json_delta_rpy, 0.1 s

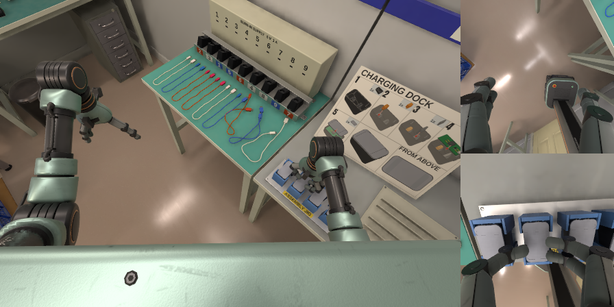R 415 -270 871, -2 -1 -100, -72 -70 2, 23, tips 0 -21 130, 12 19 130, -12 20 131. L 505 361 1050, 0 0 -100, 0 -100 0, 126, tips 0 75 145, 12 -74 147, -12 -74 147. Base. Camera 118 0 1645, 47 -1 -88, -1 -100 0

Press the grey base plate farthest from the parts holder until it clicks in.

{"right": {"position": {"x": 0.5, "y": -0.4, "z": -0.4}, "grip": 0.19}}
